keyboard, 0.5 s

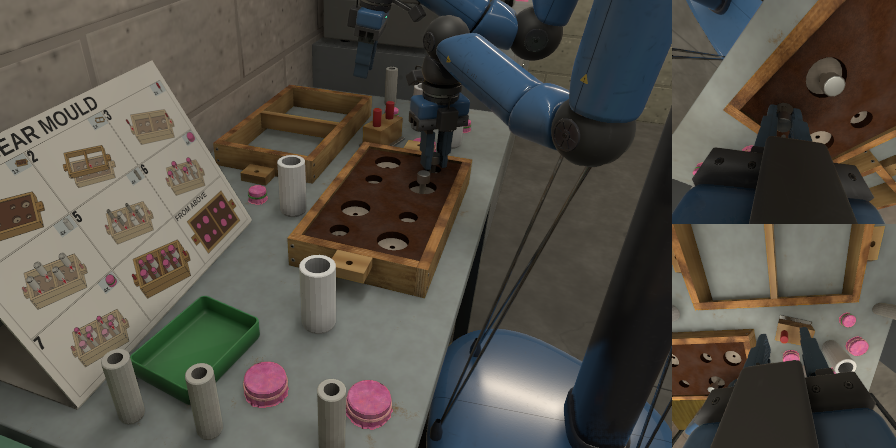R 58 380 1160, -15 99 4, 24 0 97, 44. L 184 487 949, 0 100 0, -97 0 -25, 21. Base. Camera 555, 0 55 83, 100 0 0

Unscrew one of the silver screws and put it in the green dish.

L> z14
